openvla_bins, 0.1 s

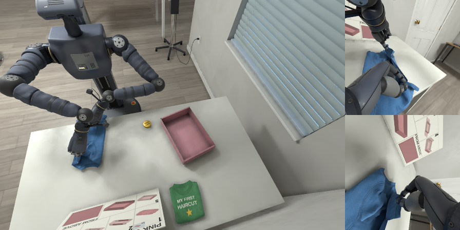R -488 197 819, -55 55 63, 20 82 -54, 0, tips 18 38 125, 17 52 126, 6 45 63, -10 43 56, -22 42 51. L -535 43 941, -81 37 46, -5 -82 58, 0, tips 15 -39 123, 17 -55 125, 6 -45 64, -10 -43 56, -22 -42 51. Base. Camera 1677, 5 -53 -85

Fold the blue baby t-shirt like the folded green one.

134 130 133 126 120 133 0 128 128 128 128 128 128 128 128 128 128 128 128 128 128 128 131 129 131 128 125 135 0 128 128 128 128 128 128 128 128 128 128 128 128 128 128 128 128 128 128
